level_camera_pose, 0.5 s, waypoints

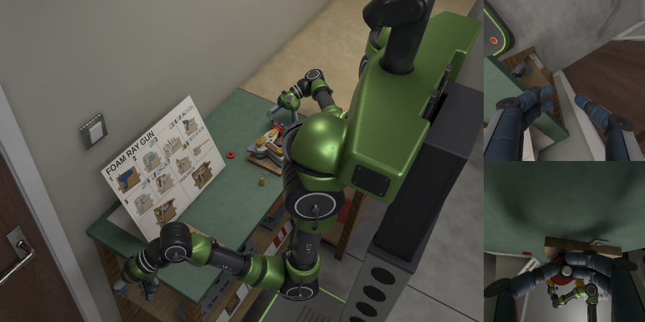R 184 1242 1333, -32 61 -73, 95 15 -29, 10, tips 0 -14 128, 12 10 129, -12 16 131. L -248 1145 594, -26 97 3, -89 -22 -39, 30, tips 0 24 146, 12 -24 146, -12 -23 146. Base. Camera 1281, 2 73 68, 100 -3 0
R546811583468561427595515471010t500500500i500500500m500500500 L438786398474597503411478461030t500500500i500500500m500500500 B500500500

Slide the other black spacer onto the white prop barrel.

R545811582468561427595515471000t500503498m500494497 L438786398475597503411478461030i500499500
